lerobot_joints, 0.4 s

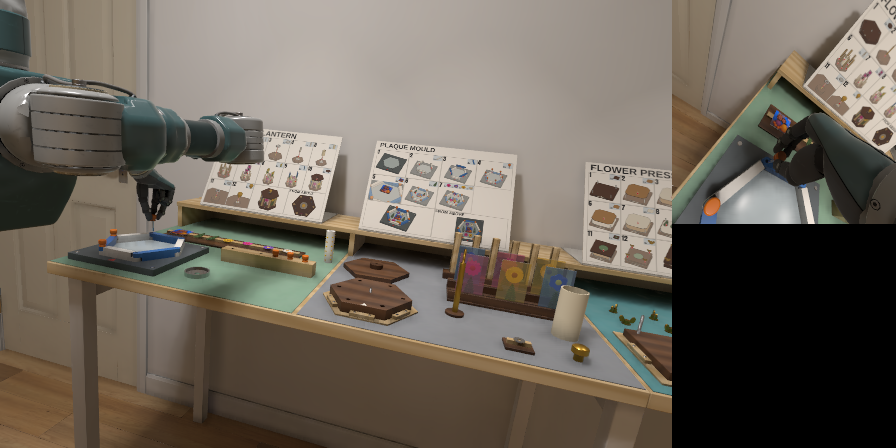R joints 91 -1 -97 98 -129 84 -87, 481 210 87, 3 1 -100, 98 18 3, 7, tips 15 35 124, 24 55 126, 7 57 125, -10 43 56, -22 42 51. Torso joints 663. Base. Camera -257 -688 334, 89 41 -20, 44 -89 10
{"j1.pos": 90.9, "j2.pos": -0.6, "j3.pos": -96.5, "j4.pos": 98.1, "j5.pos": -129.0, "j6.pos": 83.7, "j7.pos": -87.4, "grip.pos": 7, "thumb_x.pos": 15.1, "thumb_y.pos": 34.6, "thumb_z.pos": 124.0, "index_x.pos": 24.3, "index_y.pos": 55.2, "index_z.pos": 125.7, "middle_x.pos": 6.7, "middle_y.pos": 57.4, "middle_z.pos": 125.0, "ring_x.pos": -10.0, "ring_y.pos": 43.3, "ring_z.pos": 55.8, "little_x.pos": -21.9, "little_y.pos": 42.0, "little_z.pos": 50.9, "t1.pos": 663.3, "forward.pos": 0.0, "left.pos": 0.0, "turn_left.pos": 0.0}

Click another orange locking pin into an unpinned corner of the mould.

{"j1.pos": 90.0, "j2.pos": -0.7, "j3.pos": -97.8, "j4.pos": 98.6, "j5.pos": -131.6, "j6.pos": 83.0, "j7.pos": -85.6, "grip.pos": 0, "thumb_x.pos": 20.4, "thumb_y.pos": 61.9, "thumb_z.pos": 112.8, "index_x.pos": 20.5, "index_y.pos": 40.3, "index_z.pos": 119.3, "middle_x.pos": 5.4, "middle_y.pos": 44.1, "middle_z.pos": 118.4, "ring_x.pos": -10.4, "ring_y.pos": 42.8, "ring_z.pos": 55.7, "little_x.pos": -21.3, "little_y.pos": 41.7, "little_z.pos": 50.4, "t1.pos": 663.3, "forward.pos": 0.0, "left.pos": 0.1, "turn_left.pos": 0.0}
